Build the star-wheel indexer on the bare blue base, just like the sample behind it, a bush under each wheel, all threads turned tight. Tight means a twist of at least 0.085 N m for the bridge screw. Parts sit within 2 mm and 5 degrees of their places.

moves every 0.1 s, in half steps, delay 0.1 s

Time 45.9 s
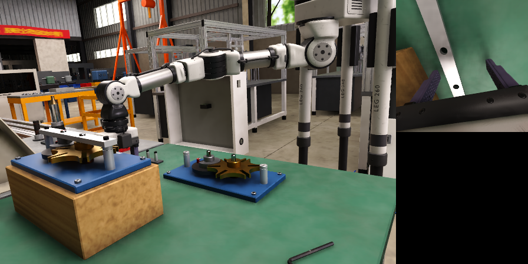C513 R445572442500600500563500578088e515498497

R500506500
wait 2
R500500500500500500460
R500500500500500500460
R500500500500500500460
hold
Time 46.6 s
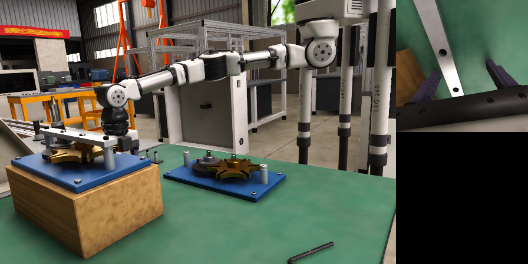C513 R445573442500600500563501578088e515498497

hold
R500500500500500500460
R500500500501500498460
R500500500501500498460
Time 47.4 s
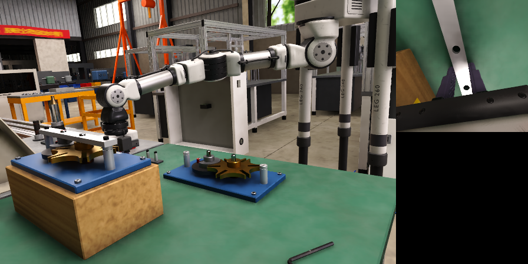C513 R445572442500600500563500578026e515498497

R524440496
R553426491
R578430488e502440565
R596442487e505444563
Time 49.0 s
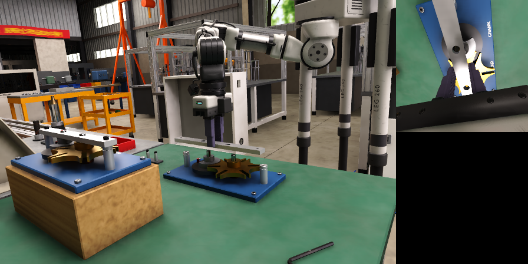C513 R514551432499600500563500578026e519472519

hold
hold
R498502499498498499500
R499506497498498496500
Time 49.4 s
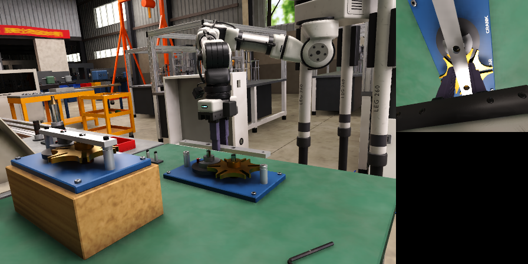C513 R515552431500600500562500578026e519472520

R500510500
R500512500
R500512500
R500512500
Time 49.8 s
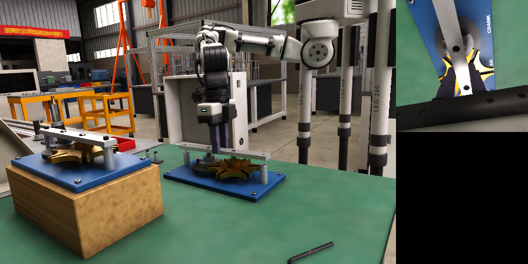C513 R515555431501600499562500578026e518474520

R500512500
R500512500
R500510500
R500506500
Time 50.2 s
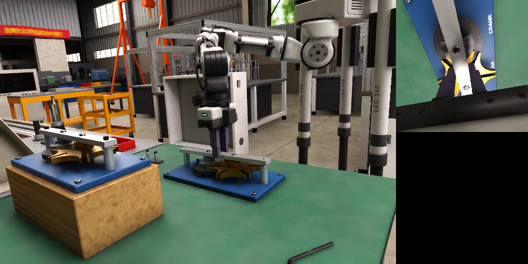C513 R515557431501600499562500578026e518476519

hold
hold
R500502500498500499515
hold
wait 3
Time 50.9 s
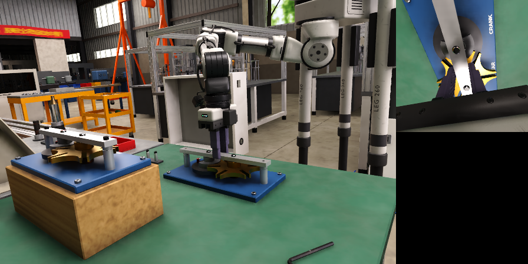C513 R515557431501600499562500578037e518476519

hold
R500496500500498500482
R496478502500496500500
R489460510500492500500
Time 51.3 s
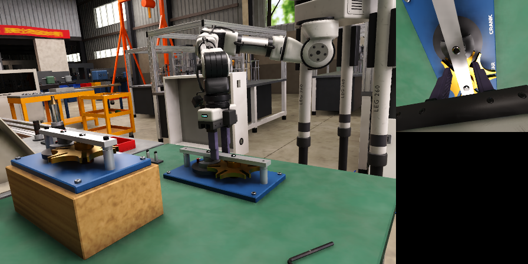C513 R515556431501600499561500579041e518475520

R466456531500480500500e511478531
R442462551500470500500e514484545
R426474565502464501500e515494552
R424486568502464501500e513506551
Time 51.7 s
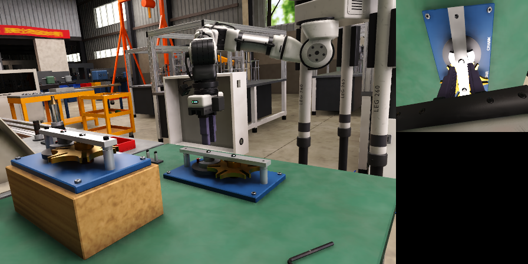C513 R504548441501600500545500589023e521473528

R422496567502464501500e512510545
R421500569502464501500e510514540
R421502569500464500500e511512538
R422506567500464500500
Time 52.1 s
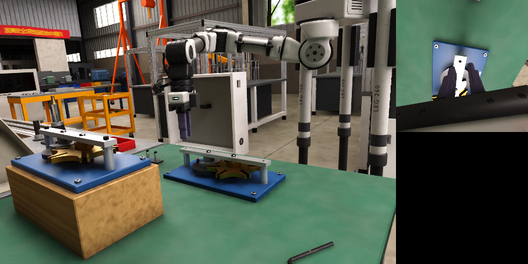C513 R488547455501600500520500598023e523475537

R424510568501464503500
R424514568501462503500e507520523
R425520566501462503500e501520513
R428528561502464501500e500522507
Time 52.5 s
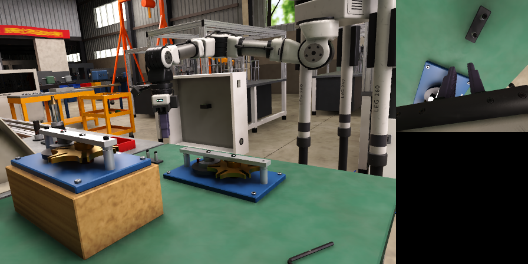C513 R472551469500600500493500600023e524480542

R447532547502472501500
R468532527500480500500
R485518512499490502500
R495506504
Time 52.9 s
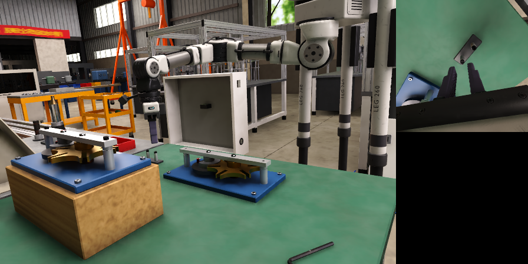C513 R464556476500600500478500598023e524484542

hold
hold
R504524498
R507544497
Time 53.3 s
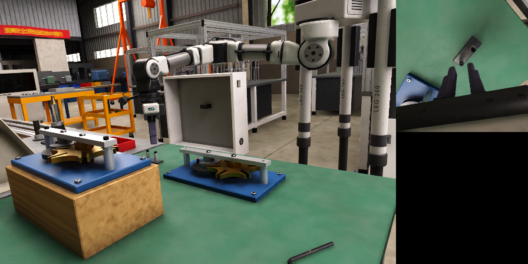C513 R464558476500600500478500598023e524485543

R506544499
R501528498
R500514500
R500506500
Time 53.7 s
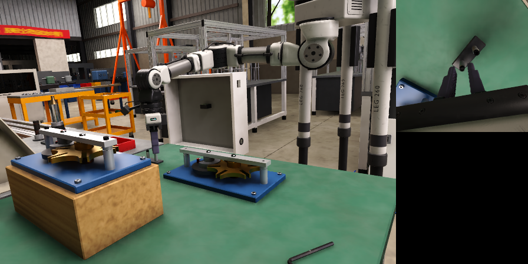C513 R465565475500600500478500598023e523489542

hold
hold
R500500500500500500478
hold
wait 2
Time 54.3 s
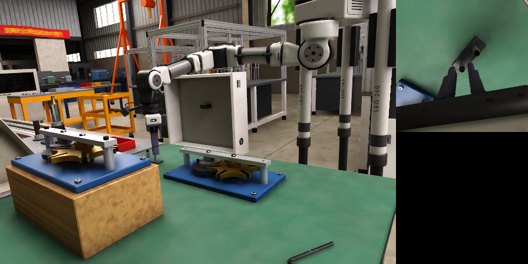C513 R465565475500600500478500598017e523489542

hold
hold
R500496500
R500478500e499480497
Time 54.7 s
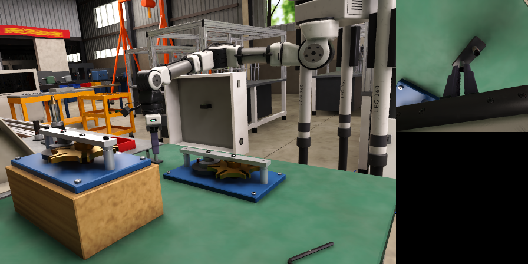C513 R465565475500600500478500598009e523489542

R503458499500498500500
R516442486500486500500
R530436472500472500500
R545444455500466500500e502466494
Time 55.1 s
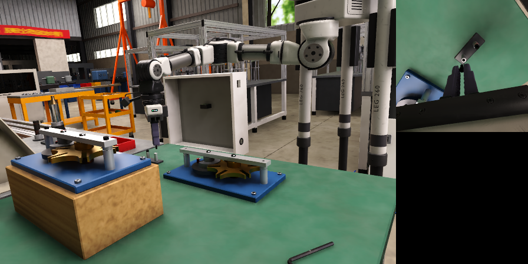C513 R468554473499600500468500595009e524483543

R557458446501464498500e499470487
R563470441501464498500e496478483
R565480439500464500500
R566490437500464500500
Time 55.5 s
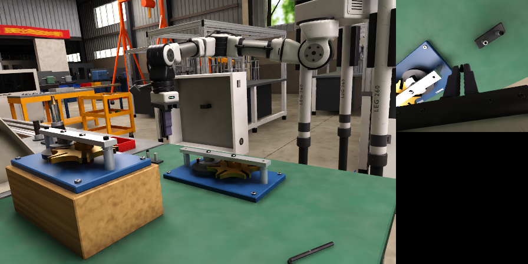C513 R480547461499600500445500583009e524478540

R563500441501466498500e491500477
R549510453501472498500e491502477
R531516470498480499500e494504487
R515514488498490499500e498504496
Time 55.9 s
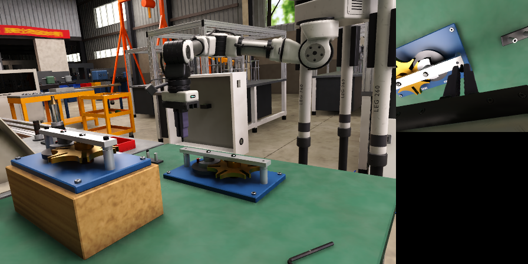C513 R491548451500600500429500570009e522479535

R504506498e498506499
hold
hold
R498506499
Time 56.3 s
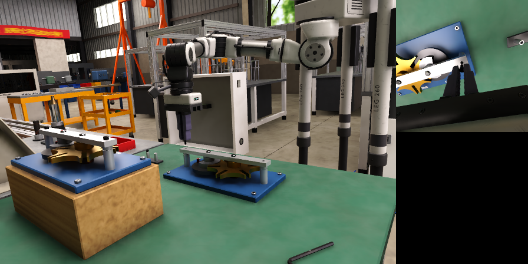C513 R491549451500600500428500569009e522479535

R498514499
R498516499
R500514500
R500512500
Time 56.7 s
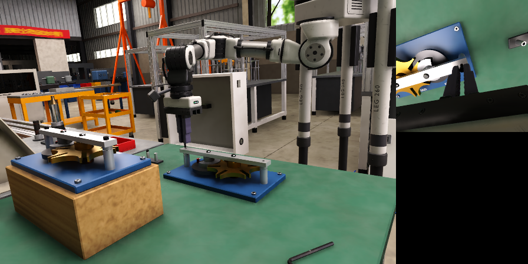C513 R491552450500600500428500569009e521481535

R502512501
R500512500
R500510500
R501506498
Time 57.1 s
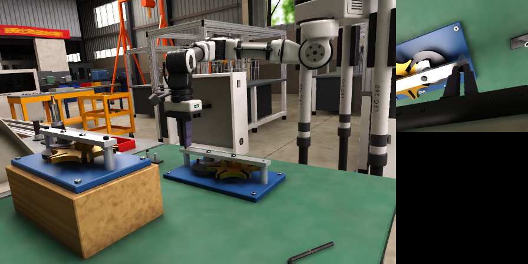C513 R491554450500600500428500569009e521482535

R500502500
hold
hold
R500502500500546500500e501490498
R500502500500594500500
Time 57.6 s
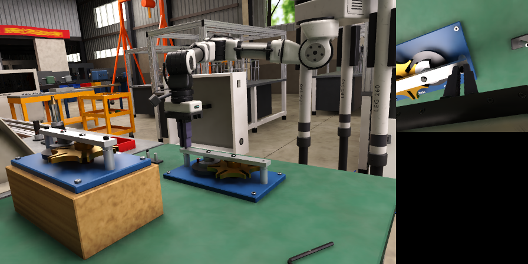C513 R491554450500600500437500577009e521482535

R500502500500616500500e501486498
R500502500500616500500
R500502500498616499500e501488498
R500502500498616499500
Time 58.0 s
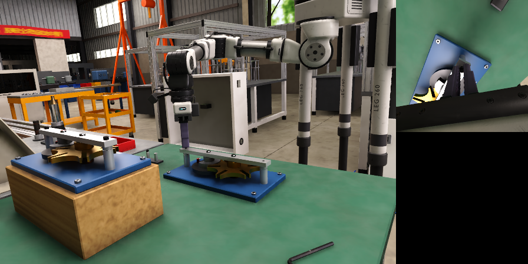C513 R491554451500600500516500599009e521479534

R500502500500616500500e502484497
R500502500500616500500
R500502500500618500500e502482497
R500502500498618499500
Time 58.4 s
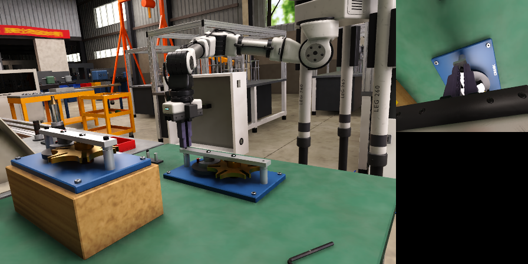C513 R491554451500600500584500554009e522476534

R500502500498616499500e503478495
R500502500498616499500
R500500500500616500500e503480495
R500500500500618500500
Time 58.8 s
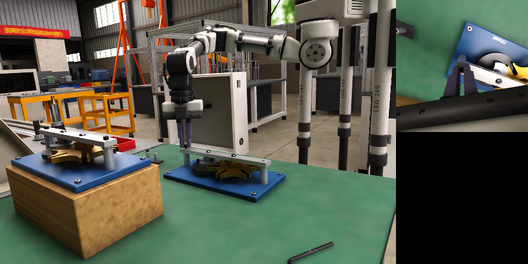C513 R491554451500600500596500472009e522472533

R500500500498618499500e503480492
R500500500498616499500
R500500500498616499500e504476490
R500500500500616500500
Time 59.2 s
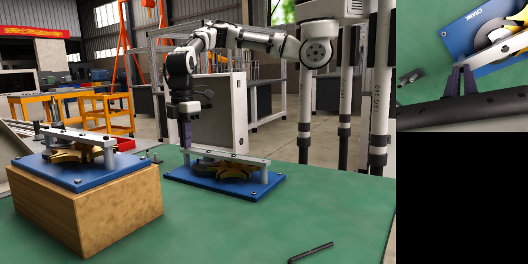C513 R492554451500600500543500410009e523468531

R500500500500616500500e501496498
R500500500498616499500
R500500500498618499500
R500500500500618500500e499502502
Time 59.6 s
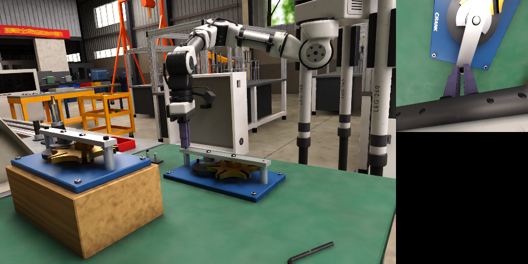C513 R492554451500600500460500408009e523467531

R500500500500616500500
R500500500497616501500
R500500500497616501500
R500500500500610500510
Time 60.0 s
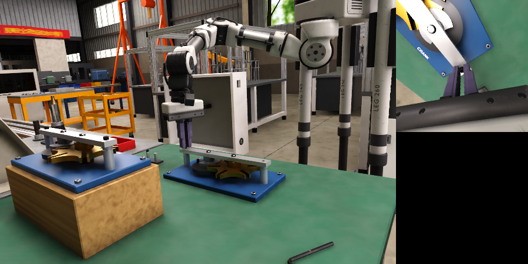C513 R492555451500600500405500469009e523466531

R500500500500570500508
R500500500500528500500
hold
hold
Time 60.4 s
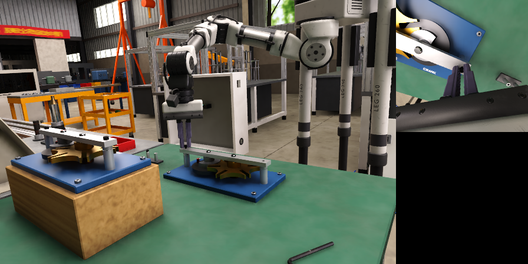C513 R491555451500600500400500501017e523465530

hold
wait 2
R500500500500450500500e501504503
R500500500500400500500
R500500500500380500500e496522510
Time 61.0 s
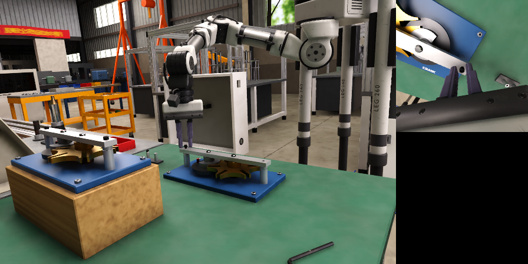C513 R491555451500600500403500477017e523467531

R500500500502378501500
R500500500502378501500e496520507
R500500500502378501500
R500500500502378501500e497520505
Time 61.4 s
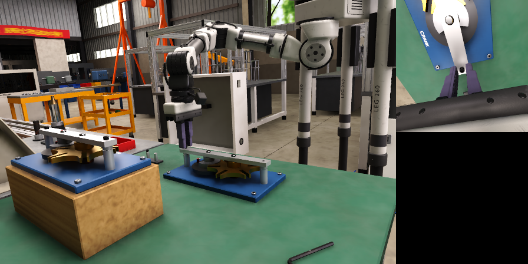C513 R491554451500600500456500410017e522472533

R500500500502378501500
R500500500501378498500e498514503
R500500500501378498500
R500500500502378501500e498516503
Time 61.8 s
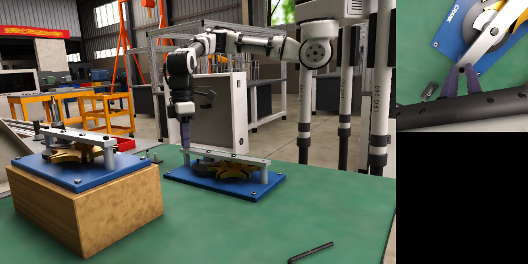C513 R491554451500600500542500409017e522476534

R500502500502378501500
R500500500502378501500e498516503
R500500500500378500500e500510504
R502500501500376500500
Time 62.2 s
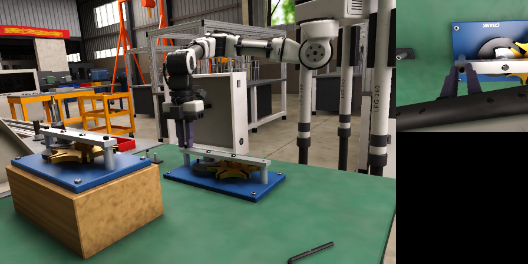C513 R491554450500600500597500475017e521479535

R500500500502376501500e499512502
R500500500502378501500
R500500500502378501500e498510499
R500502500500378500500e498508499
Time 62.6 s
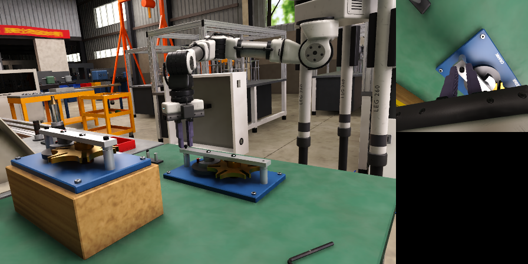C513 R492554451500600500580500560017e521482535

R500500500500378500500
R500500500502378501500e498510499
R500500500502378501500
R500500500500378500500e501506503
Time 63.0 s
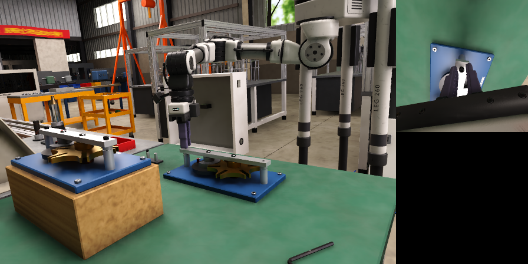C513 R491554451500600500504500600017e521484535

R500500500500378500500
R500500500502378501500e501506503
R500500500502386501484
R500500500500426500500e501502503
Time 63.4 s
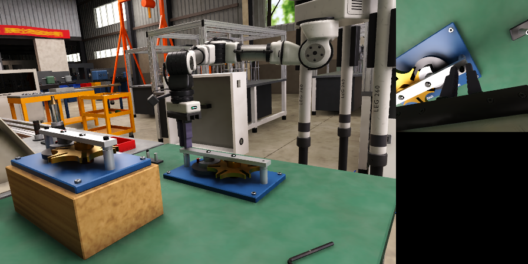C513 R491554451500600500425500567017e521486536

hold
R500500500500496500500
hold
hold
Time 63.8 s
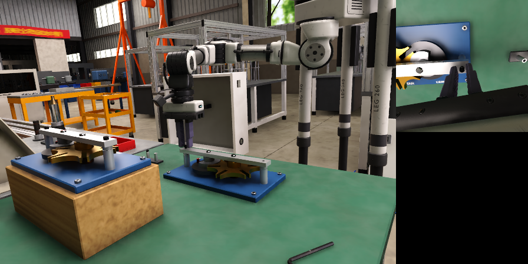C513 R491554451500600500413500549017e521486536

hold
hold
hold
hold
R500500500500550500500
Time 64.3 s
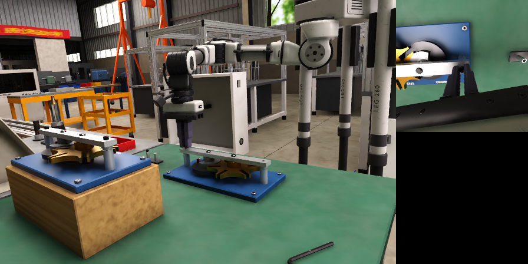C513 R491554451500600500413500549009e521486536

R500500500498598499500e499494497
R500500500498620499500
R500500500500622500500e502488501
R500500500500622500500
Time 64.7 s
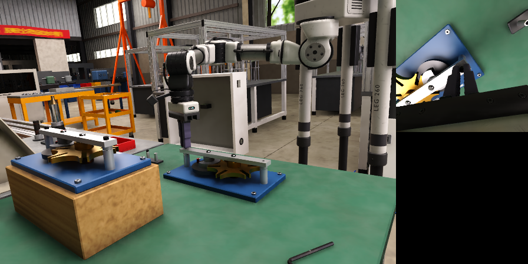C513 R491554451500600500473500596009e521484535

R500500500500622500500e501488498
R500500500500622500500
R500500500498622499500e501488498
R500500500498622499500
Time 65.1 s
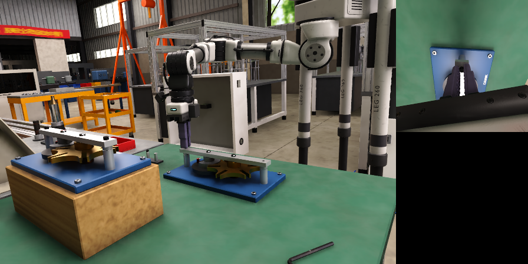C513 R491554450500600500557500582009e521482535

R500500500500622500500e501486498
R500500500500622500500
R500500500500622500500e501486498
R500500500498622499500e502482497
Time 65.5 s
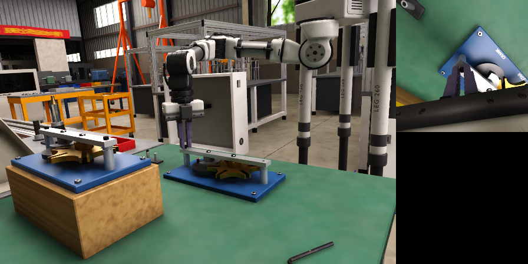C513 R491555450500600500600500507009e521480535

R500500500498622499500
R500498500500622500500e502484497
R500498500500622500500
R500498500498622499500e502482497
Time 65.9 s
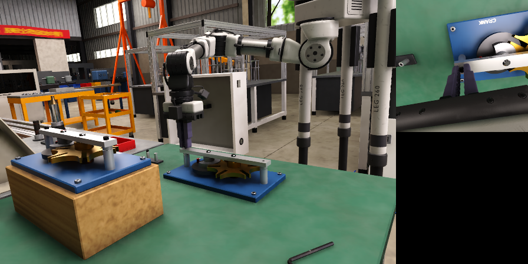C513 R491555451500600500569500427009e521477534

R500498500498622499500
R500498500500622500500e502482494
R500498500500622500500e503478495
R500498500497622501500
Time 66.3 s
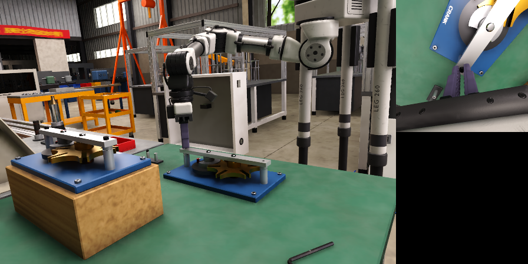C513 R491555451500600500487500401009e522473533

R500498500497622501500e504476493
R500498500498622499500
R500498500500622500500e504476490
R500498500500622500500
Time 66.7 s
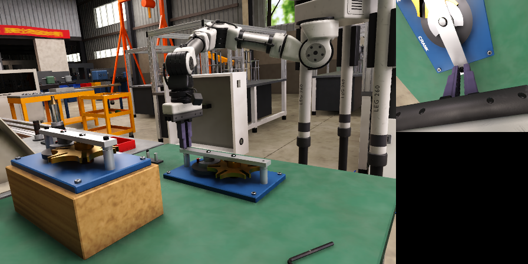C513 R491555451500600500415500447009e523469531

R500498500500614500510e505474489
R500498500500574500507
hold
R500498500500504500500
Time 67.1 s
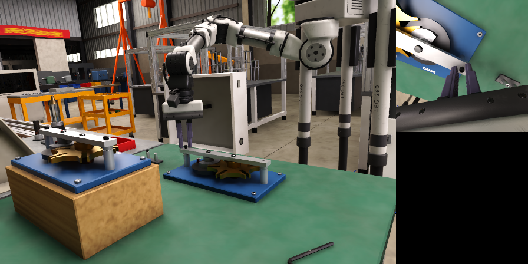C513 R491554451500600500400500500019e523465530

hold
hold
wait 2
R500502500500452500500
R500502500500402500500e496520510
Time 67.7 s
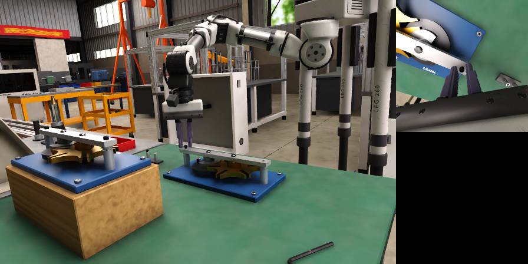C513 R491554450500600500401500487016e523466530

R500502500500380500500
R500500500502378501500e498518511
R500500500502378501500
R500500500502378501500e497520508
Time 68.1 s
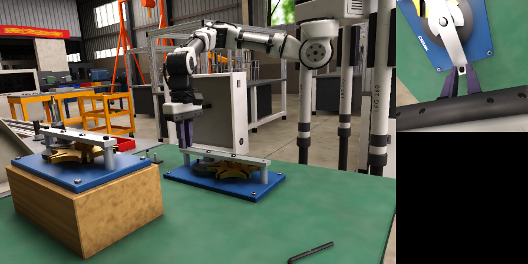C513 R491554451499600500447500415016e522471532

R500502500500378500500
R500500500500378500500e498514503
R500500500503378499500
R500500500502378501500e498514503
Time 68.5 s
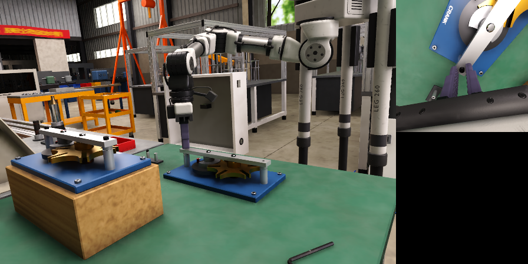C513 R491555451500600500532500405016e522475533

R500500500502378501500
R502500501502378501500e498518503
R502500501502378501500e499512502
R500500500500378500500
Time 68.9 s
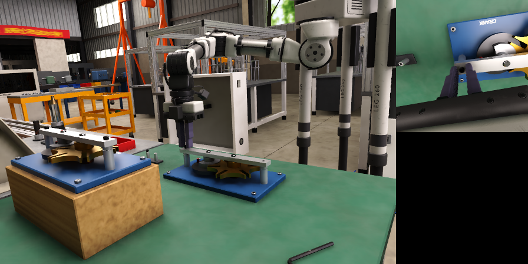C513 R492555451499600500594501465016e521478534

R500500500501378498500e497516501
R500502500503378499500e498508499
R501500498502378501500
R500500500500378500500e499512502
